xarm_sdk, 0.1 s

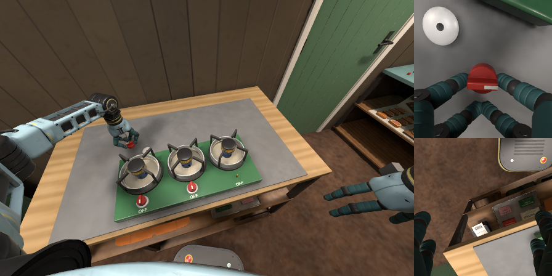R 274 -348 220, -1 0 -100, 0 100 0, 112, tips 19 -66 131, 19 66 131, -19 66 131, -19 -66 131. L 526 424 47, 0 0 -100, -68 73 0, 26, tips 19 21 130, 19 -22 131, -19 -7 130, -19 4 131. Base. Camera 128 9 610, 63 7 -77, 11 -99 0
right.set_servo_cartesian([273.6, -347.8, 219.7, 180.0, -0.3, 180.0])
right.set_gripper_position(850)
right.move_thumb(18.6, -65.9, 131.1)
right.move_index(18.6, 65.8, 131.2)
right.move_middle(-18.6, 65.7, 131.2)
right.move_ring(-18.6, -65.7, 131.2)
left.set_servo_cartesian([526.0, 423.7, 46.6, -179.9, 0.0, -137.1])
left.set_gripper_position(199)
left.move_thumb(18.6, 20.7, 130.4)
left.move_index(18.6, -21.7, 130.9)
left.move_middle(-18.6, -6.9, 130.4)
left.move_ring(-18.6, 3.7, 130.5)
base.move(0.0, 0.0, 0.0)

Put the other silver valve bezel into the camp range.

right.set_servo_cartesian([274.1, -347.9, 219.5, 179.9, -0.4, 180.0])
right.move_index(18.6, 65.7, 131.2)
left.set_servo_cartesian([546.0, 436.0, 41.8, -180.3, 0.2, -144.1])
left.set_gripper_position(87)
left.move_thumb(18.5, 8.0, 126.6)
left.move_index(18.6, -2.5, 123.2)
left.move_middle(-18.6, 10.4, 120.9)
left.move_ring(-18.6, -14.2, 120.1)
base.move(-0.1, 0.2, 0.0)
